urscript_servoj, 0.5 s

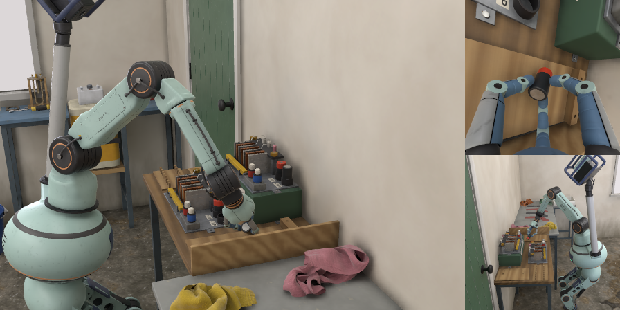R joints 47 36 100 58 57 -74, 427 -273 49, 43 43 -79, 89 -34 30, 32, tips 0 -24 146, 19 11 145, -21 14 146. Torso joints 214. Base. Camera -87 -1645 782, 31 89 -33, 94 -33 -1
servoj([0.8287, 0.6269, 1.7457, 1.0125, 0.9909, -1.2875])
rq_move(198)
set_thumb([0.000, -0.024, 0.146])
set_index([0.019, 0.011, 0.145])
set_middle([-0.021, 0.014, 0.146])
set_torso([0.214])
set_base([0.000, 0.000, 0.0000])

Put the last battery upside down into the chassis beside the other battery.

servoj([0.6973, 0.5397, 1.7273, 0.7585, 0.8543, -0.9641])
rq_move(229)
set_thumb([0.000, -0.019, 0.144])
set_index([0.015, 0.009, 0.144])
set_middle([-0.016, 0.008, 0.144])
